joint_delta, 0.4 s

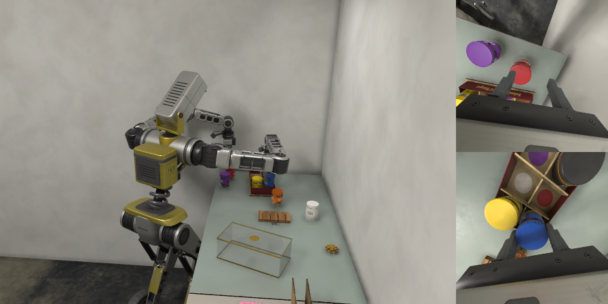R joints 77 63 -77 98 84 -92 -40, 449 -330 93, 0 0 -100, 96 -26 0, 55. L joints 107 -3 -116 62 119 -76 -2, 500 -41 132, 0 0 -100, 86 51 0, 65. Torso joints 318. Base. Camera -1293 -1074 938, 81 47 -35, 50 -86 2

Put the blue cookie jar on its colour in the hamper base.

R505500462496498534500490 L501500500500500499500500 T499 B500500500
